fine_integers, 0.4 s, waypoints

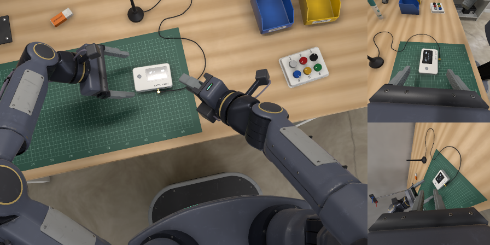R 453 9 167, 64 49 -60, -44 -41 -80, 24. L 535 151 69, -4 -71 -71, -100 6 0, 95. Camera 252 66 931, 15 -4 -99, -21 -98 0
45251,876,16727,-20610,9449,-5322,2361,53494,15114,6906,16975,-18022,7046,9500

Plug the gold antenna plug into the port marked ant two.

45345,842,16709,-20610,9448,-5321,2361,53213,12936,3306,16972,-18017,7040,9500
